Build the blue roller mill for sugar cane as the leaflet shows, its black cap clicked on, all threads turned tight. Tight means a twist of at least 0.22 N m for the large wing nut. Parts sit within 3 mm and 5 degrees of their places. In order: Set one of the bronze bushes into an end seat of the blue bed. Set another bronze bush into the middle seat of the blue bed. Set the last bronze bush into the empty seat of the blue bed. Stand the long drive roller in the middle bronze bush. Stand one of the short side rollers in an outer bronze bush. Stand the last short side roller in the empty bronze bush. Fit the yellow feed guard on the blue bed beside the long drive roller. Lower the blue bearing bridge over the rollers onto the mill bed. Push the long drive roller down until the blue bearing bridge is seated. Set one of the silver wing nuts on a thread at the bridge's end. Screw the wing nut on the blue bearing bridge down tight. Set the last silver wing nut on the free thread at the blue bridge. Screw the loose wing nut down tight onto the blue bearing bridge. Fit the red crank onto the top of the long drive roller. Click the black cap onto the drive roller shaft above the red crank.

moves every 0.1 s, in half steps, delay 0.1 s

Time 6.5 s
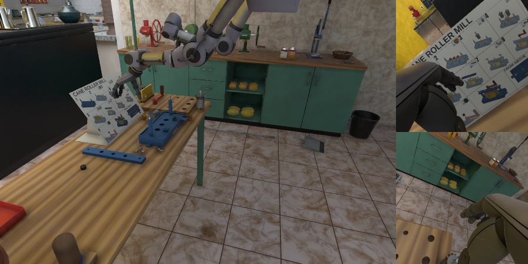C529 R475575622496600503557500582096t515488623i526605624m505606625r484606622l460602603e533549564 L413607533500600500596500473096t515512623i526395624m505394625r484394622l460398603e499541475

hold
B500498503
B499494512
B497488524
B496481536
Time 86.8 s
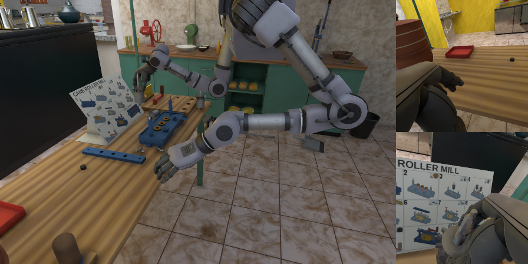C529 R422602547477595478432500573047t514517624i523579625m505579626r488543556l472540551e522592523 L481619401476590535592510538096t515512623i526395624m505394625r484394622l460398603e595564392

B501517500
hold
hold
hold
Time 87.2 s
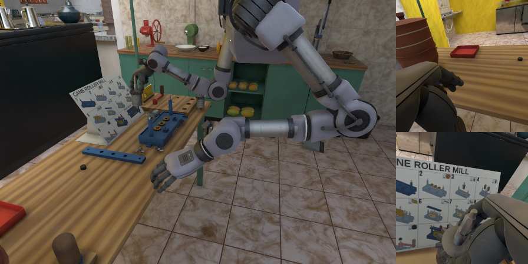C529 R422602541477595479432500573047t515517624i523579625m505579626r488543556l472540551e522592519 L480619395476590535592510538096t515512623i526395624m505394625r484394622l460398603e595564388

hold
hold
hold
hold
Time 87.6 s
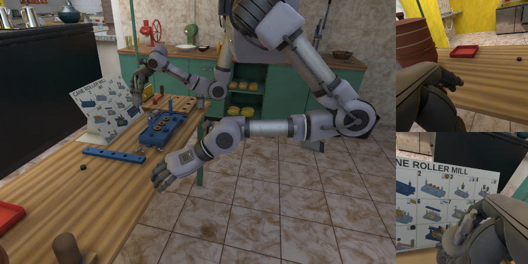C529 R422602542477595479432500573047t514517624i523579625m505579626r488543556l472540551e522592519 L481620396476590535592510538096t515512623i526395624m505394625r484394622l460398603e595564388

R525510506500496500500
R550528510500492500500
R579548514500490500500
R587554515500490500500
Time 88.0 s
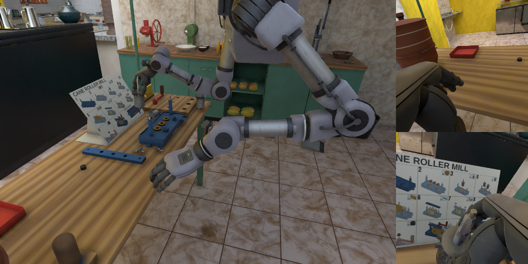C529 R431608544478595478429500570047t515517624i523579625m505579626r488543556l472540551e534593523 L481620396476590535592510538096t515512623i526395624m505394625r484394622l460398603e595564388

R585554516500488500500
R578548516500488500500
R564536515500492500500
R548526509500494500500
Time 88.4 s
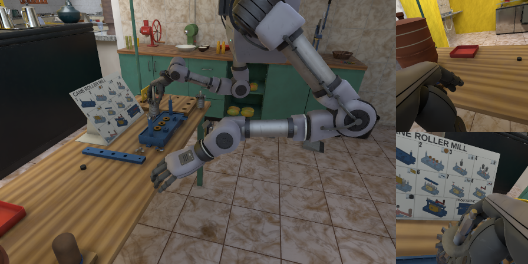C529 R446619546480595476424500565047t514517624i523579625m505579626r488543556l472540551e555590532 L481620396476590535592510538096t515512623i526395624m505394625r484394622l460398603e595564388

R526510504
R508498503500498500500
hold
R496492502
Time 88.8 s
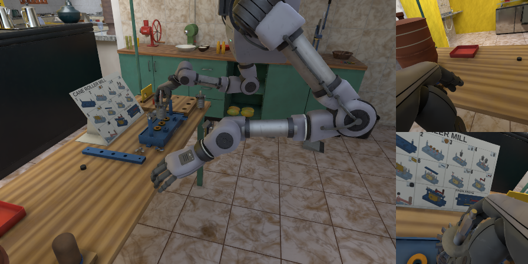C529 R451622547481595476423500563047t514517624i523579625m505579626r488543556l472540551e560589534 L481620396476590535592510538096t515512623i526395624m505394625r484394622l460398603e595564388

hold
R496496502496504495500
R493500503491508492500
R492504505493508493500
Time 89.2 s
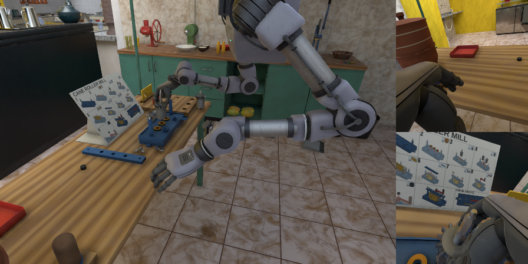C529 R451622547483595475424503565047t514517624i523579625m505579626r488543556l472540551e558589534 L481620396476590535592510538096t515512623i526395624m505394625r484394622l460398603e595564388

R495506504494506494500
R498504503
hold
hold
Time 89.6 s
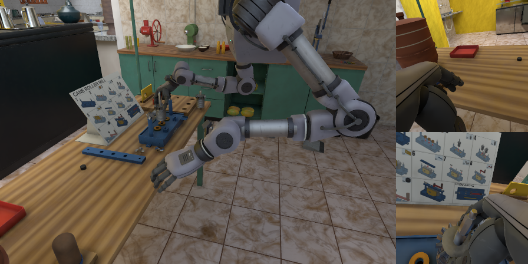C529 R450625547485595472426508567047t514517624i523579625m505579626r488543556l472540551e556589535 L481620396476590535592510538096t515512623i526395624m505394625r484394622l460398603e595564388

R499492502
hold
R499494502502498501500
R499498502502494501500
R501502503
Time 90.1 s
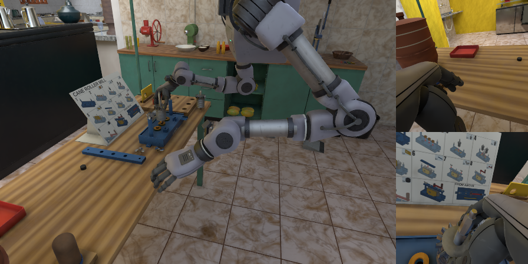C529 R450625547485595472425507566047t514517624i523579625m505579626r488543556l472540551e556589535 L480620396476590535592510538096t515512623i526395624m505394625r484394622l460398603e595564388

R501504503
R499504502t506533491i499484497m499481493
R497504501
R499504502
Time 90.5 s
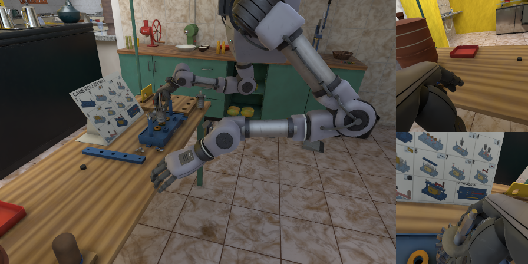C529 R450627547485595472425508565047t515517624i523579625m505579626r488543556l472540551e557589535 L481620396476590535592510538096t515512623i526395624m505394625r484394622l460398603e595564388

R499502502
R499504502
R499504502
R498504503
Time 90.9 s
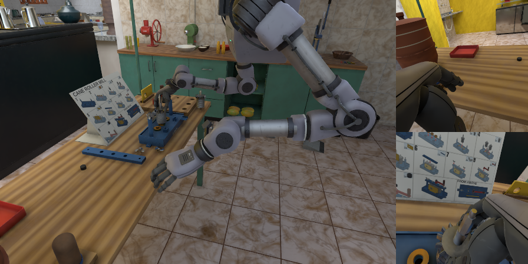C529 R450630547485595472425507565047t515517624i523579625m505579626r488543556l472540551e557589534 L481620396476590535592510538096t515512623i526395624m505394625r484394622l460398603e595564388

R498504503
R499504502
R499506502
hold
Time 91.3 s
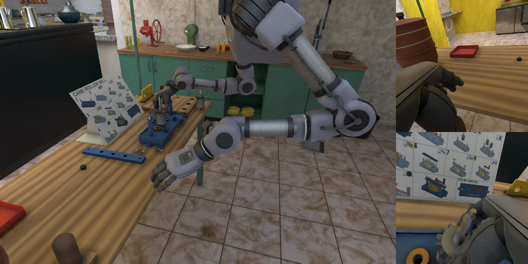C529 R450631547485595472424507565047t515516624i523579625m505578626r488543556l472540551e557589534 L481620396476590535592510538096t515512623i526395624m505394625r484394622l460398603e595564388

R499492502
hold
hold
hold
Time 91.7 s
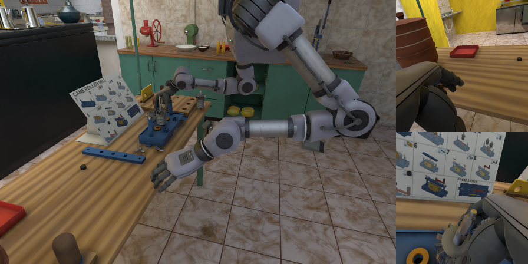C529 R450631547485595472425508565047t515516624i523578625m505578625r488543556l472540551e557589534 L480620396476590535592510538096t515512623i526395624m505394625r484394622l460398603e595565388

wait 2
R499500502t503521496i500491499m499489497
Rt500504500i500498500m500498500
Rt500499500i500501500m500501500
hold
Rt501500500i500502500m500501500
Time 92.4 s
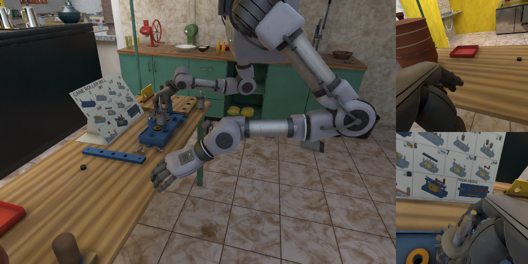C529 R450631547485595472425507565052t514513624i523579625m505580626r488543556l472540551e557589534 L480620396476590535592510538096t515512623i526395624m505394625r484394622l460398603e595564388

Rt501500500i500502500m500501500
Rt501497500i500505500m500504500
Rt501492499i501509500m500508499r500498504l500499503
Rt501489499i501512500m500510499r500497506l500499504
Rt501490499i501507500r500497507l500499505
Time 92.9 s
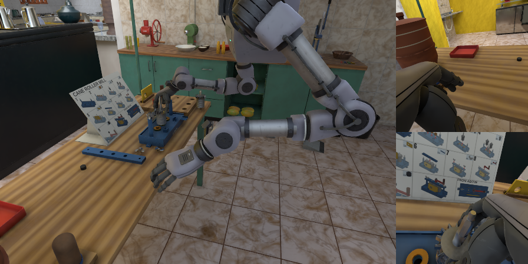C529 R450631547485595472425507565067t515506624i524588625m505587625r488541559l473539553e557589534 L480620396476590535592510538096t515512623i526395624m505394625r484394622l460398603e595564388

Rt501495500i500502500m500502500r500499506l500499505
Rt500500501i500498500l500499504
Rt500503501l500499503
Rr500500501
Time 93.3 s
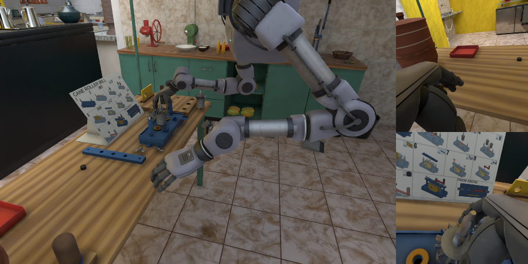C529 R450631547485595472425507565073t515502624i524590625m505589625r489540565l473538558e557589534 L480620396476590535592510538096t515512623i526395624m505394625r484394622l460398603e595564388

R500498500r500500501
hold
hold
hold
R500490500
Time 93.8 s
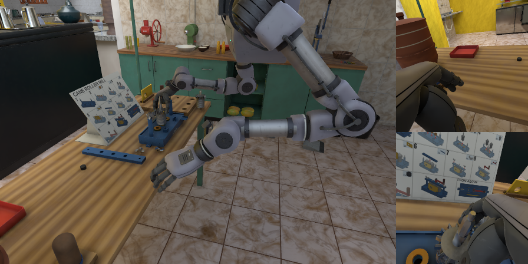C529 R450630547485595472425507565071t516504625i524590625m505589625r489540566l473538559e557589534 L480620396476590535592510538096t515512623i526395624m505394625r484394622l460398603e595564388

R500464500
R500444504500496500500t499497500i500503500m500503500
R498440515503486499500t499495500i500504500m500505500
R495452527503476499500
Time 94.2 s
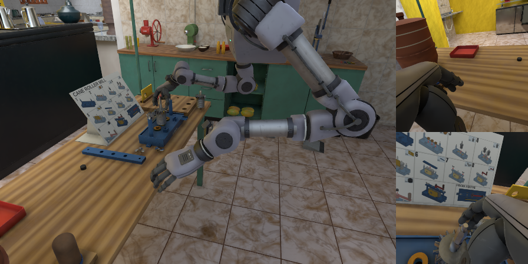C529 R450621548486595472422507562076t515502625i525592625m505592625r489540566l473538559e556588540 L480619396476590535592510538096t515512623i526395624m505394625r484394622l460398603e595564388

R494466536503468499500t500498500i500502500
R493480541504464498500
R493484545506462499500
R492484550504462498500
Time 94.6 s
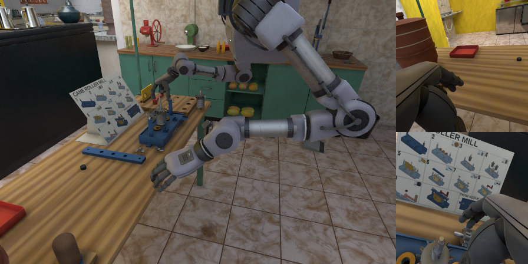C529 R448616556494596473409506541080t515499625i525594625m505594625r489540566l473538559e555578565 L480619396476590535592510538096t515512623i526395624m505394625r484394622l460398603e595564388

R492482554503462499500
R489482562504462500500
R488484571504462500500
R490486576504462500500
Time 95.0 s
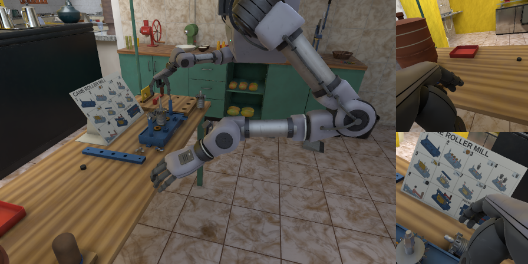C529 R447613569502597476401506515080t515499625i525594625m505594625r489540566l473538559e551555591 L480620396476590536592510538096t515512623i526395624m505394625r484394622l460398603e595564388

R492488573504462500500
R494494565504462500500
R498500551503464502500
R502504542503464502500
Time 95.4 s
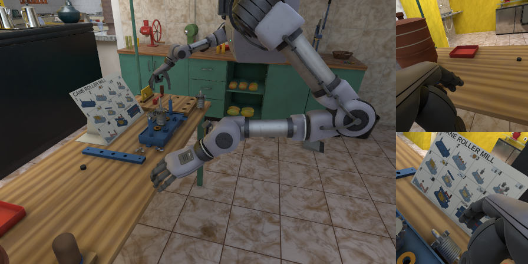C529 R446611583507598480401505488080t515499625i525594625m505594625r489540566l473538559e543535603 L480620396476590535592510538096t515512623i526395624m505394625r484394622l460398603e595564388

R506506535503462502500
R508508529503462502500
R510508525503462502500
R514510523503462502500
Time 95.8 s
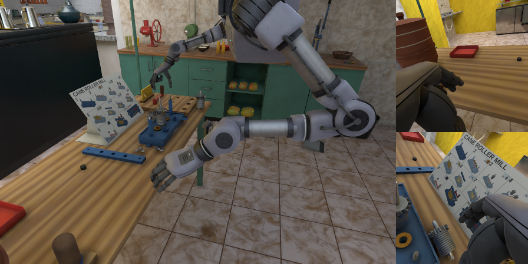C529 R447613590510598485408504462080t515499625i525594625m505594625r489540566l473538559e540535603 L480620396476590535592510538096t515512623i526395624m505394625r484394622l460398603e595564388

R518510523505462503500
R522510526505460503500
R527510529503460502500
R531510529502460504500
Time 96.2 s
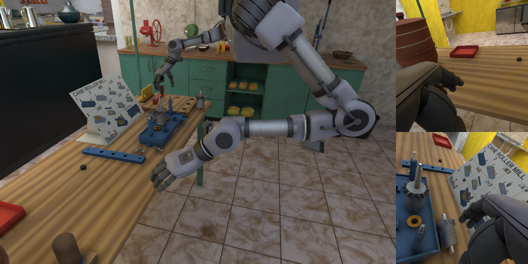C529 R452615595511599490422503438080t515499625i525594625m505594625r489540566l473538559e538538602 L480620396476590535592510538096t515512623i526395624m505394625r484394622l460398603e595564388

R539508532502462504500
R549508535502462504500
R558508539502462504500
R566508542502462504500
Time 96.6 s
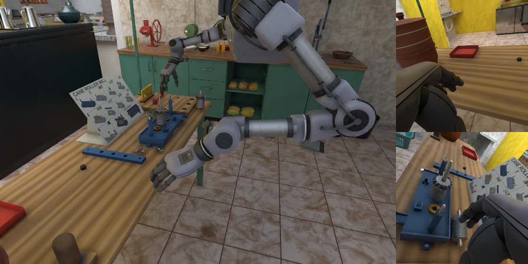C529 R461617602510599495441502419080t515499625i525594625m505594625r489540566l473538559e537534603 L480620396476590535592510538096t515512623i526395624m505394625r484394622l460398603e595564388

R574508544502462504500
R577508544501462503500
R576510541501462503500
R574512537501462503500
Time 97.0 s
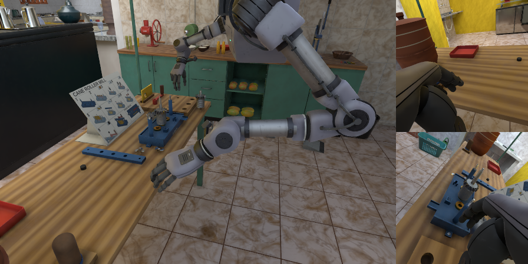C529 R477619612508600498465501406080t515499625i525594625m505594625r489540566l473538559e538527605 L480620396476590535592510538096t515512623i526395624m505394625r484394622l460398603e595564388

R570512535501462503500
R567514533500462504500
R563514531500462504500
R555512525501466503500
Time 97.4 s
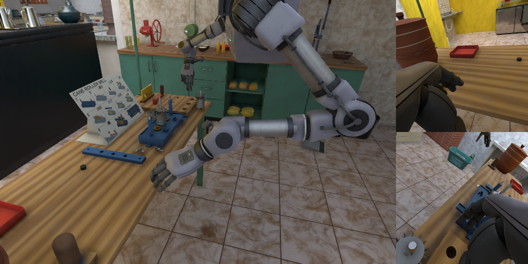C529 R491621619504600500492500400080t515499625i525594625m505594625r489540566l473538559e539526605 L480620396476590535592510538096t515512623i526395624m505394625r484394622l460398603e595564388

R543510518499472502500
R529508514500480500500
hold
R503500502
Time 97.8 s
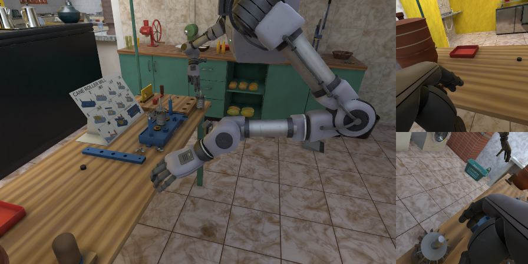C529 R497623621503600500507500400080t515499625i525594625m505594625r489540566l473538559e540528605 L480620396476590535592510538096t515512623i526395624m505394625r484394622l460398603e595564388

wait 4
R500500500
hold
hold
R513518501500508500500
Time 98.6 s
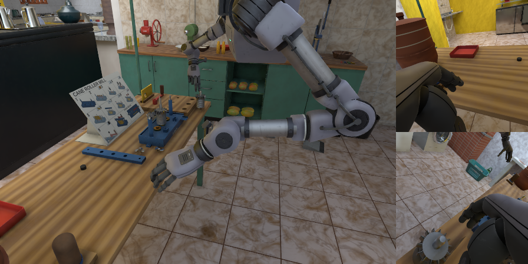C529 R497623621504600500507500400080t515499625i525594625m505594625r489540566l473538559e540528605 L480620396476590535592510538096t515512623i526395624m505394625r484394622l460398603e595564388

R526536504499514502500
R528544504499516502500
R519540503500512500500
R509536501500508500500
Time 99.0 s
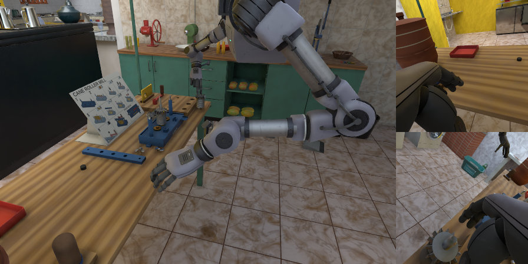C529 R502630622503600500498500400080t515499625i525594625m505594625r489540566l473538559e543534603 L480620396476590535592510538096t515512623i526395624m505394625r484394622l460398603e595564388

R504532500
R502532501
R500528500
R498518499
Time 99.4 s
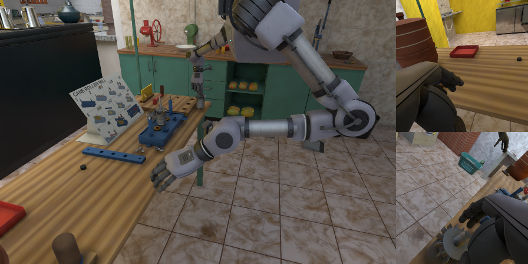C529 R503637622503600499495499400080t515499625i525594625m505594625r489540566l473538559e542543599 L480620396476590535592510538096t515512623i526395624m505394625r484394622l460398603e595564388

hold
hold
Rt500501500i500498500m500498500
Rt500504500i500495500m500495500
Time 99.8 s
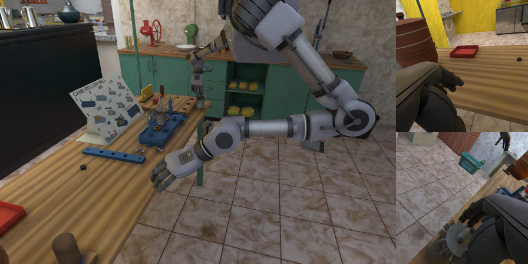C529 R503638622503600499496500400080t515499625i525594625m505594625r489540566l473538559e542544599 L480620396476590535592510538096t515512623i526395624m505394625r484394622l460398603e595564388

hold
Rt500504500i499495500m500495500
Rt500504500i499495500m500495500
Rt500504500i499495500m500495500
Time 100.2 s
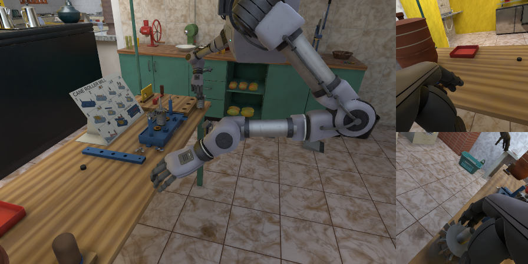C529 R503638622503600500496500400069t515504625i524587625m505588625r489540566l473538559e542544599 L480620396476590535592510538096t515512623i526395624m505394625r484394622l460398603e595564388

Rt500504500i500495500m500495500
Rt500504500i500501500m500495500
Rt500504500i500501500m500495500
Rt500504500i500502500m500495500
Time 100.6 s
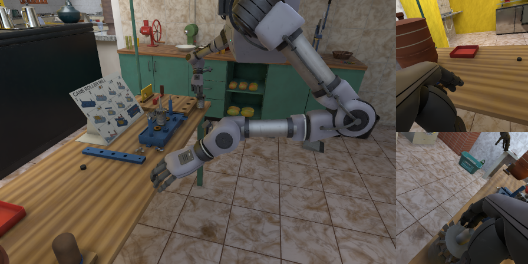C529 R503638622503600499496500400061t515508625i524586625m505582625r489540566l473538559e542544599 L480620396476590535592510538096t515512623i526395624m505394625r484394622l460398603e595564388

Rt500499500m500501500
Rt501512499i499493500m500495499r500500499l500500499
Rt502524496i499487499m500489497r500500497l500500498
Rt502534493i499481499m500483496
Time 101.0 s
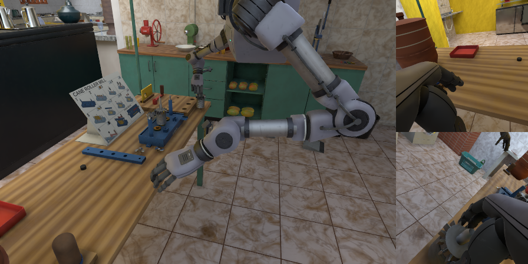C529 R503638622503600500496500400054t515514624i524584625m505580625r489540565l473538558e542544599 L480619396476590535592510538096t515512623i526395624m505394625r484394622l460398603e595564388

Rt502531493i499483498r500500497l500500498
Rt503533491i498480497m500482495r500500497l500500498
Rt503534491i498481497m500481495l500500498
Rr500500497l500500498
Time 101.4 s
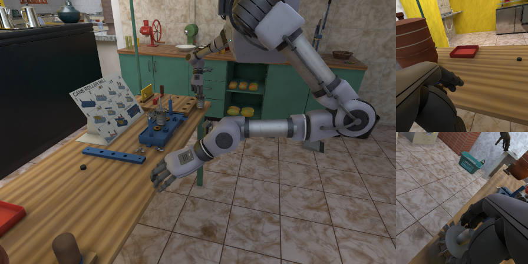C529 R503638622503600499496500400049t514515624i523580625m505578625r489540561l473538555e542544599 L480619396476590535592510538096t515512623i526395624m505394625r484394622l460398603e595564388

Rr500501497l500500498
hold
Rr500501497l500501498
R500496500
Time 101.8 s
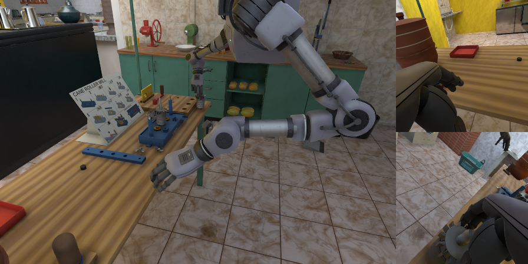C529 R503638622503600499496500400049t513515624i523579625m505578625r488541558l473538554e542544599 L480620396476590535592510538096t515512623i526395624m505394625r484394622l460398603e595564388

R500474500
R493450500i499484497r500501499l500501498
R472432496500504500500
R448422488500510500500
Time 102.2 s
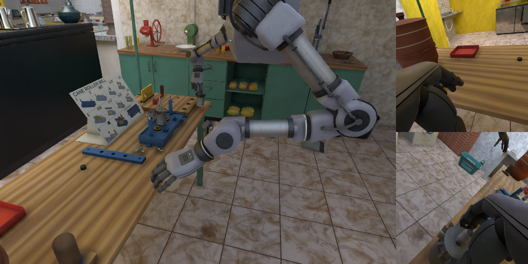C529 R501631621503600500495500400048t513515624i523578625m505578625r488542556l472539551e543534603 L481619396476590535592510538096t515512623i526395624m505394625r484394622l460398603e595564388

R426426475500516500500
R415436470500518500500
R409446464498520499500
R409450461498520499500
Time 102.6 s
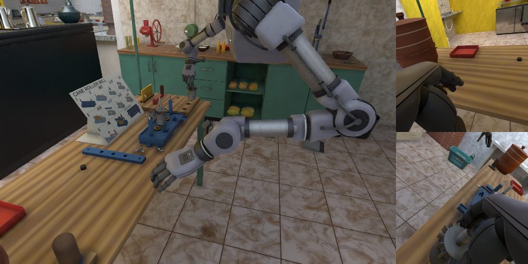C529 R485619615504600500482500402048t513515624i523578625m505578625r488542556l472539551e537522606 L480619396476590535592510538096t515512623i526395624m505394625r484394622l460398603e595564388

R409454457499522502500t505535491i499486498r500501500l500501500
R408458451499522502500
R411464446500524500500
R411470442500524500500
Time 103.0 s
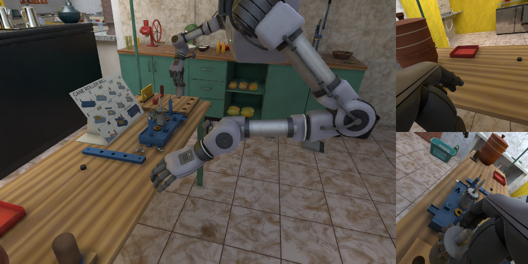C529 R466611604504600499467500406048t514515624i523578625m505578625r488543556l472540551e536525606 L480619396476590535592510538096t515512623i526395624m505394625r484394622l460398603e595565388

R414474438500526500500
R414476434499528502500
R416480428499530502500
R419484425500532500500
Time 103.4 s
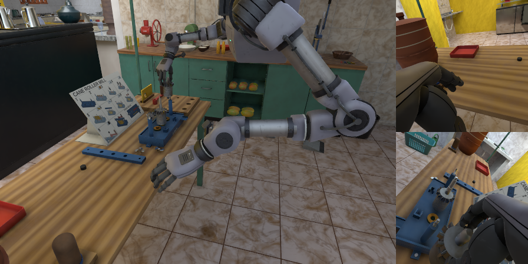C529 R447607589504600497447500415048t514515624i523578626m505578625r488543556l472540551e534540601 L481620396476590535592510538096t515512623i526395624m505394625r484394622l460398603e595565388

R427488421498534499500
R434494418497538501500
R442500416499538502500
R450502414500538500500
